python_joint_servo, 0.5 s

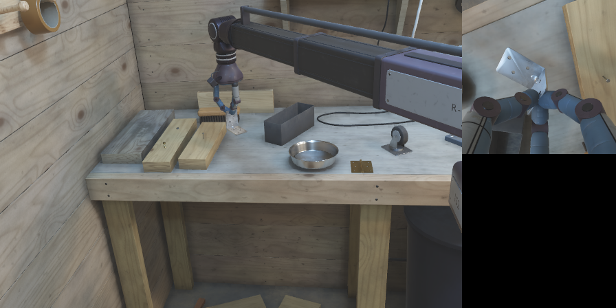R joints 52 230 277 0 -90 -2, 640 -741 167, 0 0 -100, 64 -77 0, 0, tips 0 -8 146, 5 4 145, -5 4 146. Torso joints 853. Camera 360 645 687, 19 -88 -43, -98 -17 -8
arm.servo_j([0.899, 0.230, 0.277, 0.002, -1.573, -0.028])
arm.gripper.move(0.000)
arm.move_thumb(0.000, -0.008, 0.146)
arm.move_index(0.005, 0.004, 0.145)
arm.move_middle(-0.005, 0.004, 0.146)
torso.move(0.853)

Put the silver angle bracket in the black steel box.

arm.servo_j([1.003, 0.245, 0.280, -0.090, -1.523, 0.554])
arm.gripper.move(0.028)
arm.move_thumb(0.000, 0.016, 0.129)
arm.move_index(-0.021, -0.013, 0.121)
arm.move_middle(0.022, -0.013, 0.120)
